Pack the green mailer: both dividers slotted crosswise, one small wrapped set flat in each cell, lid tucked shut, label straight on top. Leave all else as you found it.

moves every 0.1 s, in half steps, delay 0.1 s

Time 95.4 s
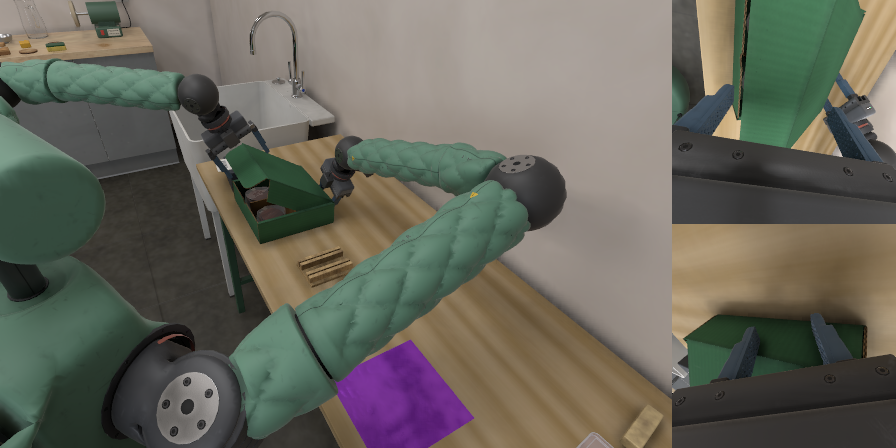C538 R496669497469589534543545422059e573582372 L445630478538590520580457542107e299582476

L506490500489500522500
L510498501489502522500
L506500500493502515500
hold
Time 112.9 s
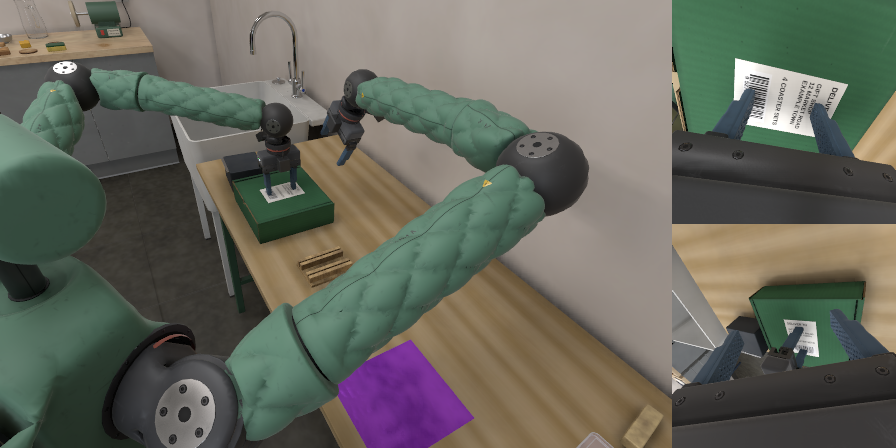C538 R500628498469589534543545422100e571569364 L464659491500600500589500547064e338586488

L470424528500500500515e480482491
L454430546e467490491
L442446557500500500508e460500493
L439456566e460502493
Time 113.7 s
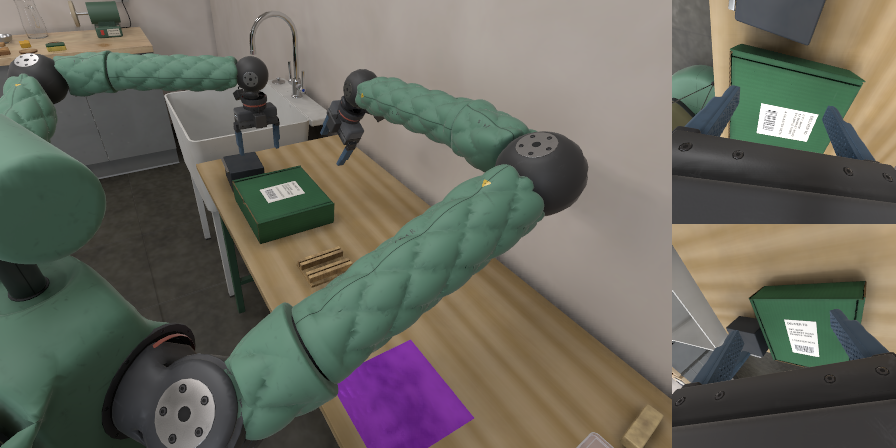C538 R500628498469589534543545422100e571569364 L445636511501600500589499547095e321581483

L462472538
L481482519
L492494506
hold
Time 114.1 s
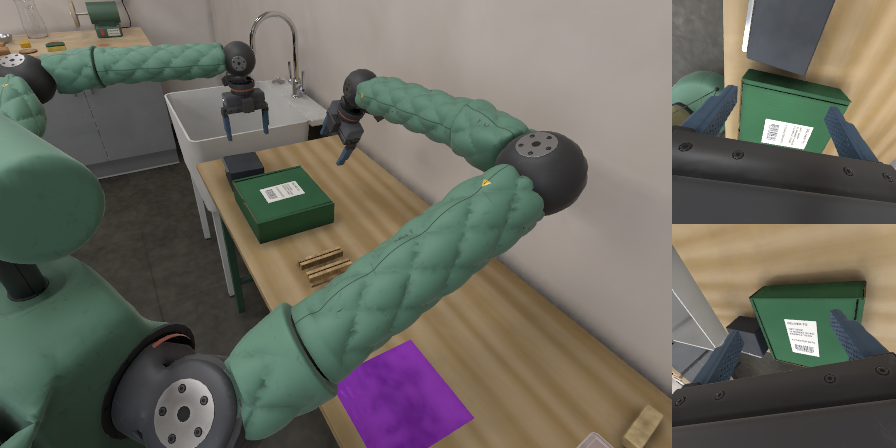C538 R500628498469589534543545422100e571569364 L437631519501600500588499547100e316581482

hold
hold
hold
hold
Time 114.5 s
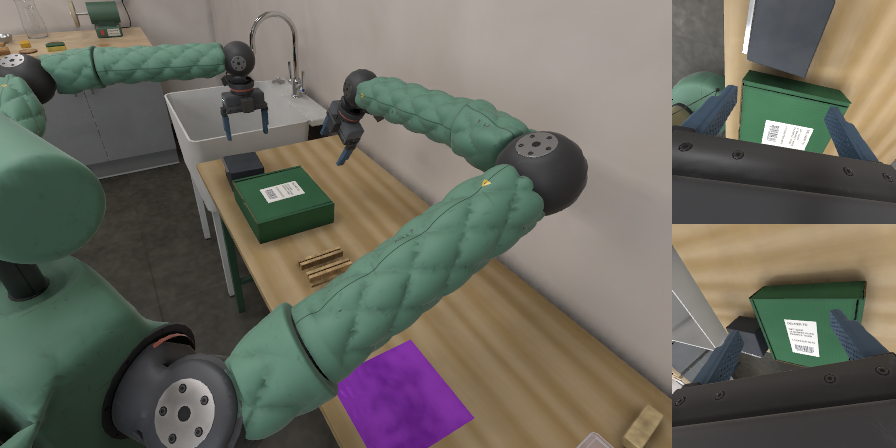C538 R500628498469589534543545422100e571569364 L437631520501600500588500547100e316581482

hold
hold
hold
hold
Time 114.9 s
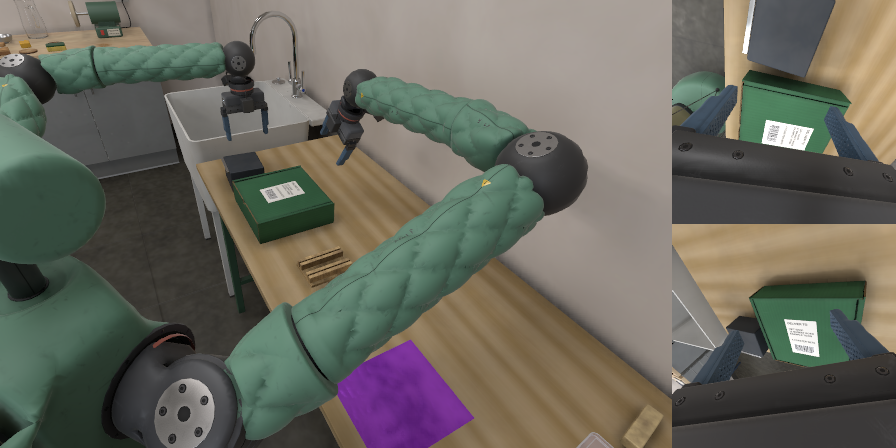C538 R500628498469589534543545422100e571569364 L437631520501600500588500547100e316581482

done
